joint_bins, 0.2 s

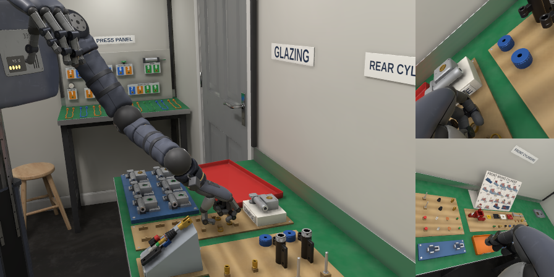R joints 98 59 -66 126 78 -97 63, 461 -218 511, 0 0 -100, 100 0 0, 96, tips 15 -12 123, 21 106 124, 4 106 125, -13 107 122, -28 104 102. L joints 29 9 -41 64 -13 -74 81, 599 173 20, 1 2 -100, -74 -67 -2, 16, tips 17 -25 107, 17 -69 108, 6 -44 74, -10 -40 66, -21 -39 59. Torso joints 875. Base. Camera 1046 -774 566, -43 86 -27, 90 44 -3

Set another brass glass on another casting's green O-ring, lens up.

128 128 128 128 128 128 128 255 128 128 128 128 128 128 128 128 128 128 128 128 128 128 128 130 124 127 116 126 136 131 45 128 128 128 128 128 128 128 128 128 128 128 128 128 128 128 128 128 128 128
